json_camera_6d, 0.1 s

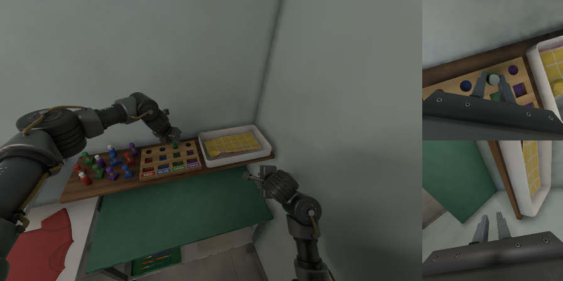R 206 156 670, 4 12 99, 4 -99 12, 18. L -182 1 799, 12 38 92, 96 17 -20, 26. Base. Head 0 41. Camera 1644, 0 -75 -66
{"right": {"position": [0.206, 0.156, 0.670], "rotation": [-0.999, -0.031, 0.040, 0.036, -0.993, 0.116], "gripper": 0.018}, "left": {"position": [-0.182, 0.001, 0.799], "rotation": [0.233, -0.910, 0.343, 0.965, 0.172, -0.200], "gripper": 0.026}, "base": [0.000, 0.000, 0.000], "head": [0.001, 0.722]}

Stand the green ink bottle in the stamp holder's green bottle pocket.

{"right": {"position": [0.206, 0.156, 0.669], "rotation": [-0.999, -0.031, 0.040, 0.036, -0.993, 0.116], "gripper": 0.018}, "left": {"position": [-0.183, 0.002, 0.800], "rotation": [0.233, -0.910, 0.343, 0.965, 0.172, -0.200], "gripper": 0.020}, "base": [0.000, 0.000, 0.000], "head": [0.002, 0.721]}
